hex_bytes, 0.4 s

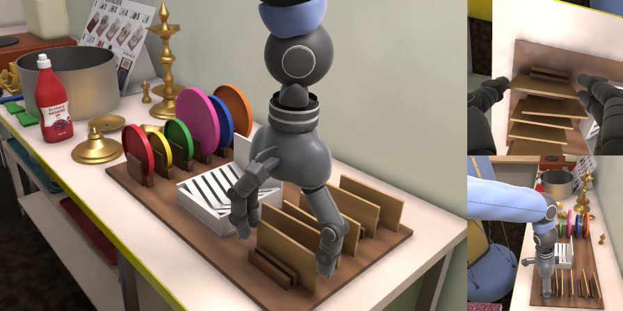R 71 397 489, -1 100 -1, -74 0 67, 109, tips 0 -70 177, 15 58 179, -15 65 178. Camera 471, 0 47 88, 100 0 0

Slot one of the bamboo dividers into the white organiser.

7B38785B380080080068180082E7FE8007D37F78007B27FA
